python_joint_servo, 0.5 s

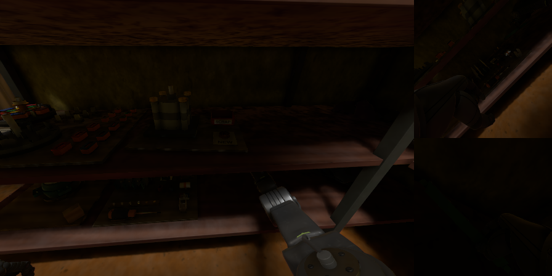R joints 39 39 0 59 2 -68 40, 586 -611 197, 7 -11 -99, 53 -84 13, 0, tips 13 36 102, 19 47 105, 4 46 104, -8 35 47, -18 35 43. L joints 125 80 -121 144 69 -47 39, 402 180 347, 14 -10 -98, -81 57 -17, 19, tips 13 -17 104, 13 -62 105, 6 -36 62, -8 -34 55, -18 -33 50. Torso joints 22. Base. Head -34 29. Camera 128 -52 719, 72 -50 -48, -57 -82 0
right.servo_j([0.688, 0.686, 0.004, 1.029, 0.043, -1.191, 0.701])
right.gripper.move(0.000)
right.move_thumb(0.013, 0.036, 0.102)
right.move_index(0.019, 0.047, 0.105)
right.move_middle(0.004, 0.046, 0.104)
right.move_ring(-0.008, 0.035, 0.047)
right.move_little(-0.018, 0.035, 0.043)
left.servo_j([2.187, 1.391, -2.120, 2.512, 1.199, -0.817, 0.680])
left.gripper.move(0.019)
left.move_thumb(0.013, -0.017, 0.104)
left.move_index(0.013, -0.062, 0.105)
left.move_middle(0.006, -0.036, 0.062)
left.move_ring(-0.008, -0.034, 0.055)
left.move_little(-0.018, -0.033, 0.050)
torso.move(0.022)
base.move(0.000, 0.000, 0.000)
head.move(-0.601, 0.499)

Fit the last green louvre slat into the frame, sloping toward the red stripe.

right.servo_j([0.687, 0.687, 0.005, 1.032, 0.044, -1.192, 0.702])
right.move_thumb(0.014, 0.047, 0.098)
right.move_index(0.018, 0.040, 0.102)
right.move_middle(0.004, 0.038, 0.100)
right.move_ring(-0.009, 0.036, 0.047)
right.move_little(-0.018, 0.034, 0.044)
left.servo_j([2.188, 1.392, -2.119, 2.513, 1.199, -0.818, 0.680])
left.gripper.move(0.020)
left.move_little(-0.017, -0.033, 0.049)
base.move(-0.055, 0.033, 0.002)
